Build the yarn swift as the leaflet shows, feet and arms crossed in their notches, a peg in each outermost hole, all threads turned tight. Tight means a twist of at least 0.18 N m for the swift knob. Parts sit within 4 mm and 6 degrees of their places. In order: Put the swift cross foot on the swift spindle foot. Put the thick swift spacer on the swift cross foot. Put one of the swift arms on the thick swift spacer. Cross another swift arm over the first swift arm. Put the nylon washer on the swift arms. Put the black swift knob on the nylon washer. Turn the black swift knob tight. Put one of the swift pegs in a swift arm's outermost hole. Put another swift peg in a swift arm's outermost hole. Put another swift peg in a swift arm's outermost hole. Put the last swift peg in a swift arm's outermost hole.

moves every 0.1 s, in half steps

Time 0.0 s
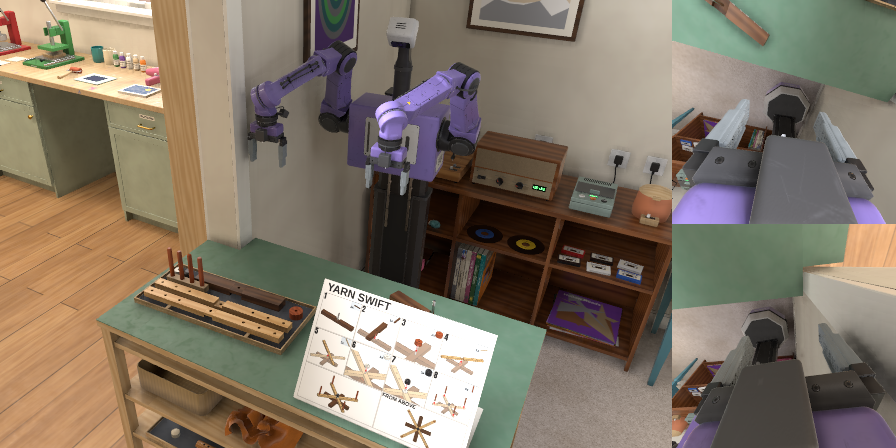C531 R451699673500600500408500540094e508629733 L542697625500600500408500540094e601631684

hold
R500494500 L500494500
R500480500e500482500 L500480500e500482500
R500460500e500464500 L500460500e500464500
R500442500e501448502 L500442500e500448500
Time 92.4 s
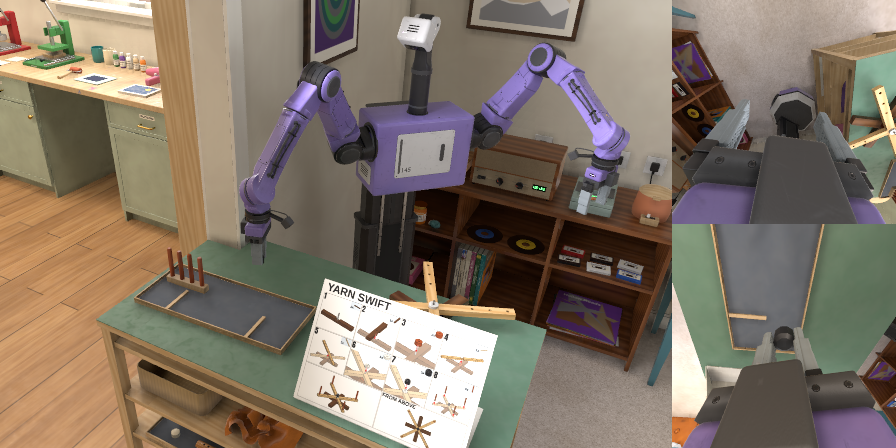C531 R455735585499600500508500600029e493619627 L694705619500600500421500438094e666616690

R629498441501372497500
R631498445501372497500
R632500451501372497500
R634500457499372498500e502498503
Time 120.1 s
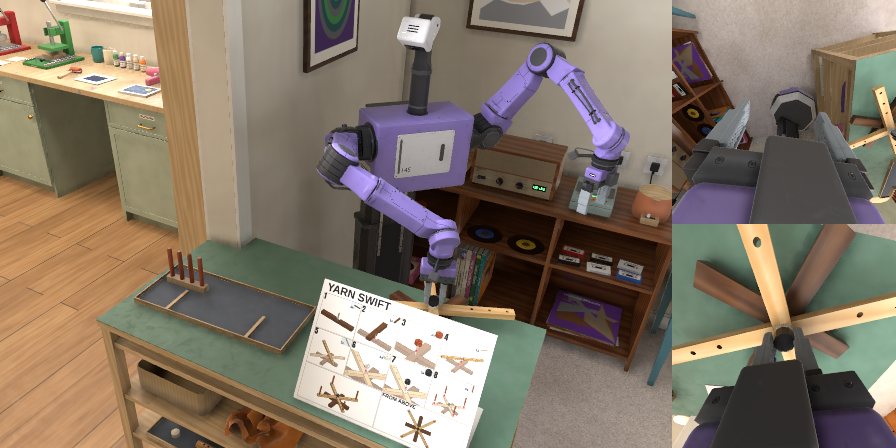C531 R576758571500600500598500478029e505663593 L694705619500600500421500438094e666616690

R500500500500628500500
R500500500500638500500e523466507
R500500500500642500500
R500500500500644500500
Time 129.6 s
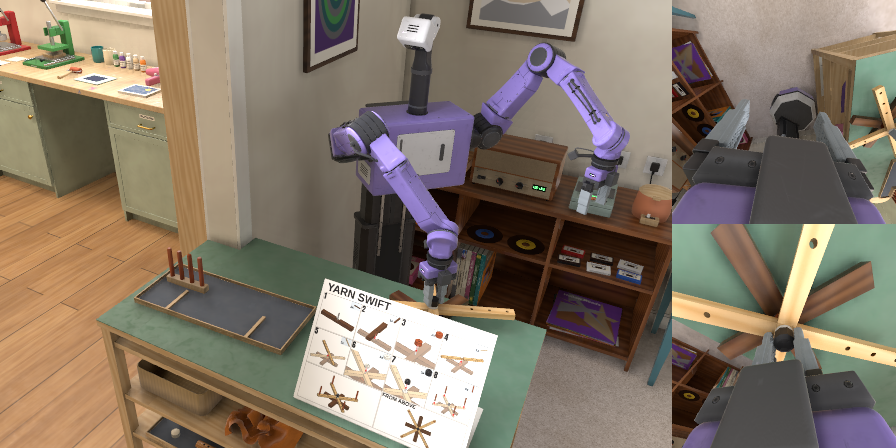C531 R576759571500600500404500474029e526643601 L694705619500600500421500438094e666616690

R500502500500644500500
R500502500500644500500
R500504500500644500500e554482529
R500504500500642500500
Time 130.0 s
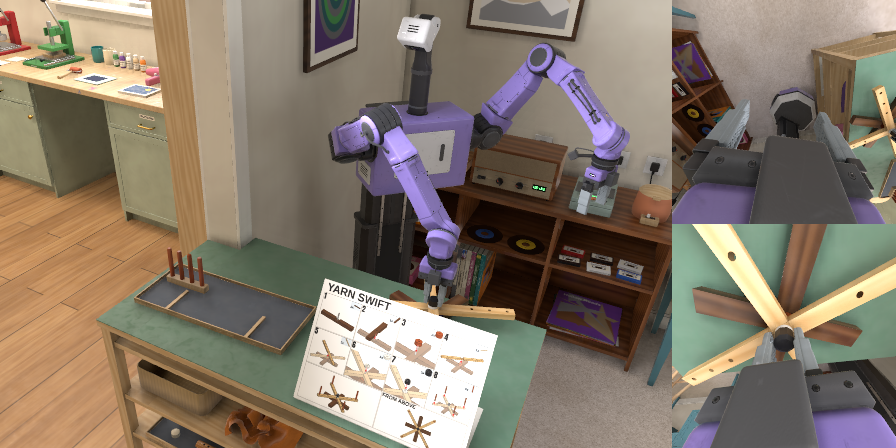C531 R576759571500600500409500542029e534640606 L694705619500600500421500438094e666616690

R500504500500642500500
R499506498500640500500
R499506498500626500500
R497506499501608502500
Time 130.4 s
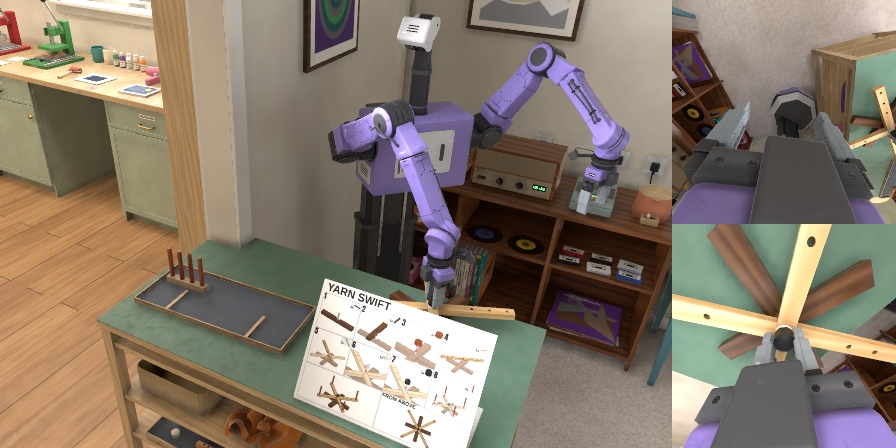C531 R576759571501600500475500597029e542638611 L694705619500600500421500438094e666616690

R498506501501586502500e530500517
R498506501501568502500
R498506501501550502500
R498504501501536502500
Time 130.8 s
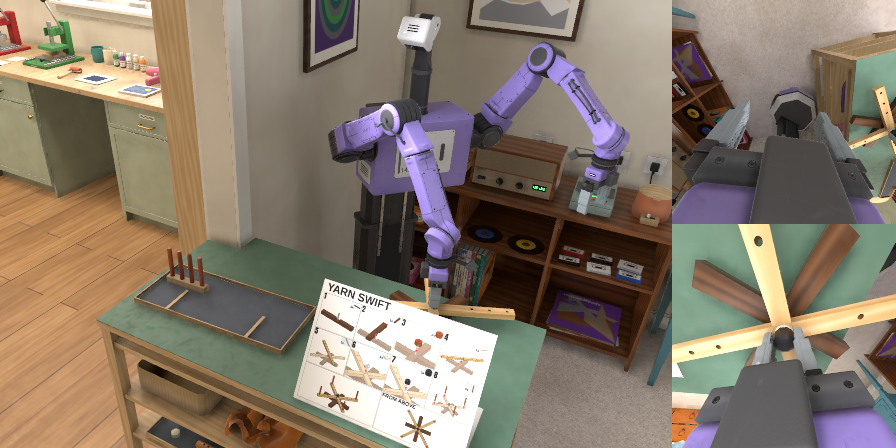C531 R576759571501600500517500598029e546637613 L694705619500600500421500438094e666616690

R498504501501522502500
hold
hold
hold
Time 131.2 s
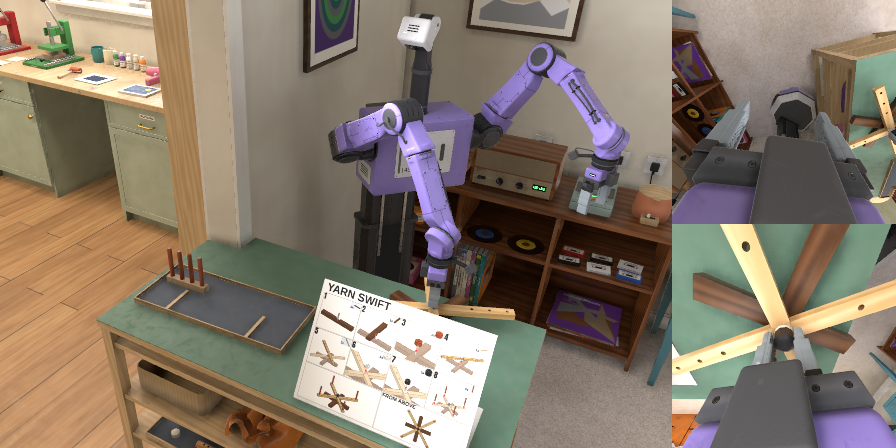C531 R576759571500600500527500596029e548637614 L694705619500600500421500438094e666616690

hold
hold
R498504501500500500500
hold
hold
hold
R500500500
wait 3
R500500500500500500512
hold
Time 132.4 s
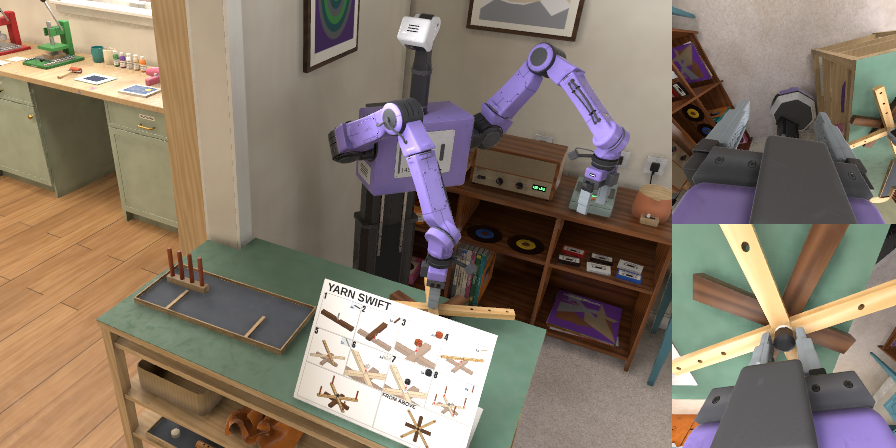C531 R576759571500600500527500596034e548637614 L694705619500600500421500438094e666616690

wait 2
R500498500
R496480500
R491454501
R457434499
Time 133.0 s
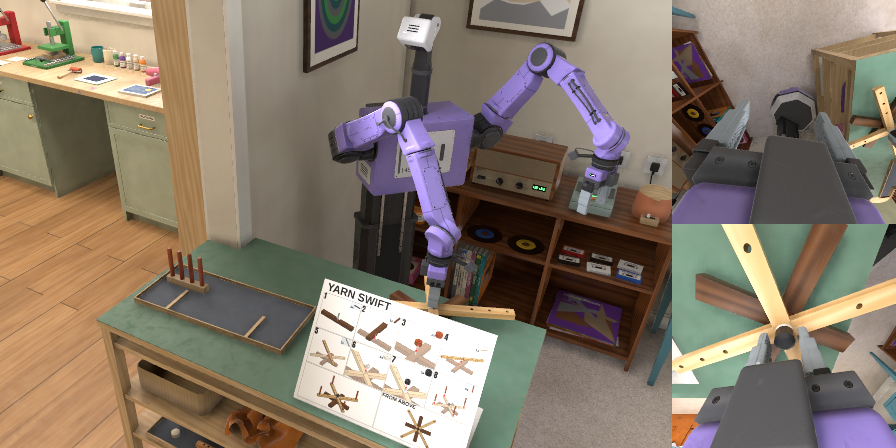C531 R575756571500600500527500596041e547636615 L695705619500600500421500438094e666616690

R415426497500502500500
R372438496
R348454495502504499500
R335468494502504499500e394456506
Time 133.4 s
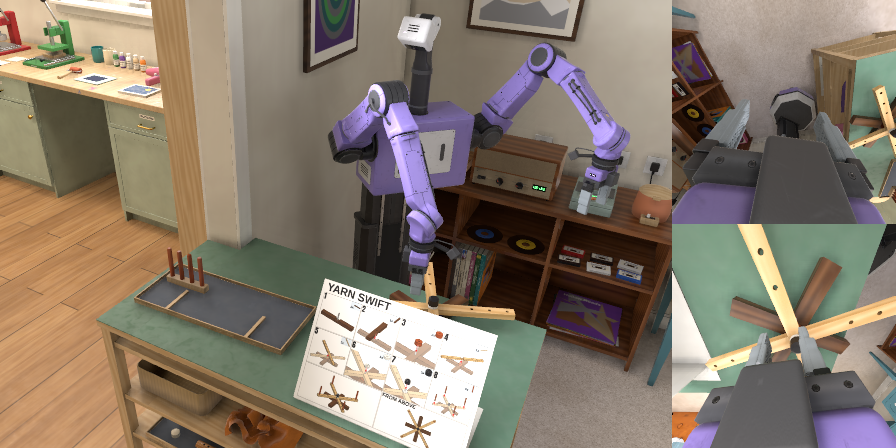C531 R559746571501600499528500596041e536626618 L695705619500600500421500438094e666616690

R330474495500506500500e392464505
R330476495501506502500
R330476497
R329476500501504502500
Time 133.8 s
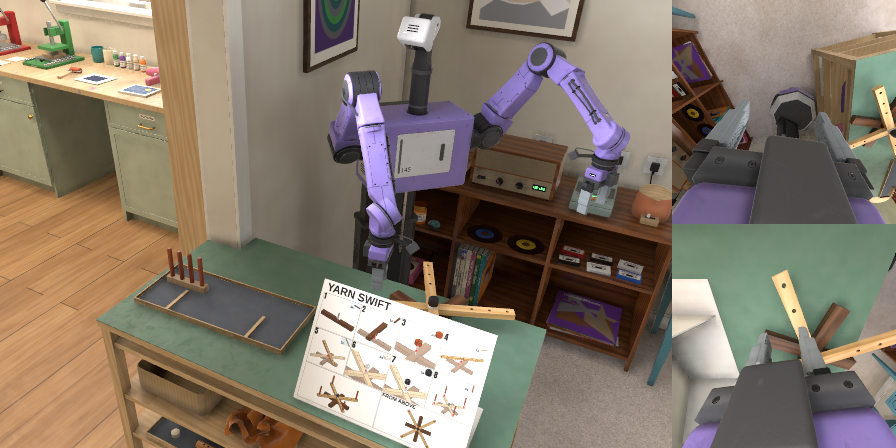C531 R536742569501600499531500595041e518620619 L694705619500600500421500438094e666615690

R329478503501504502500
R328480510501506502500e402488529
R329480514501506502500e405492533
R330482523501506502500e406496539
